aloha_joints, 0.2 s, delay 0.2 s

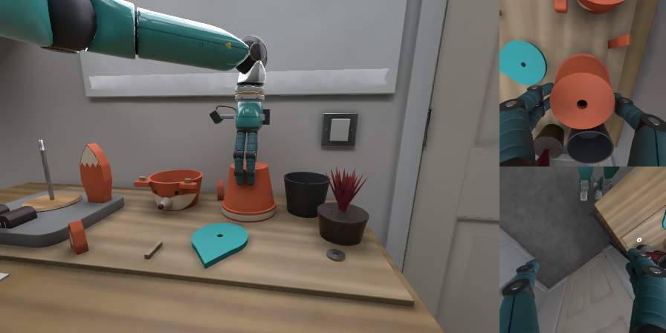R joints 127 58 -74 84 -58 111 152, 418 -135 407, 0 0 -100, 0 100 0, 126, tips 0 -75 146, 12 74 147, -12 74 147. L joints 81 76 -71 77 -84 87 56, 518 424 101, -1 0 -100, 80 61 -1, 80, tips 0 49 145, 12 -48 147, -12 -49 147. Torso joints 480. Base. Head 46 13. Camera 173 67 226, 68 70 -22, 72 -70 0
[1.407, 1.318, -1.234, 1.340, -1.464, 1.511, 0.984, 0.64, 0.000, 0.049, 0.145, 0.012, -0.048, 0.147, -0.012, -0.049, 0.147, 2.215, 1.005, -1.284, 1.474, -1.016, 1.929, 2.649, 1.00, 0.000, -0.075, 0.146, 0.012, 0.074, 0.147, -0.012, 0.074, 0.147, 0.480, 0.000, 0.000, 0.000, 0.800, 0.226]

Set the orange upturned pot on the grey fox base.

[1.524, 1.360, -1.190, 1.323, -1.430, 1.669, 0.967, 0.52, 0.000, 0.012, 0.138, 0.012, -0.018, 0.143, -0.012, -0.019, 0.143, 2.215, 1.005, -1.284, 1.475, -1.016, 1.928, 2.649, 1.00, 0.000, -0.075, 0.146, 0.012, 0.074, 0.147, -0.012, 0.074, 0.147, 0.480, 0.000, 0.000, 0.000, 0.798, 0.226]
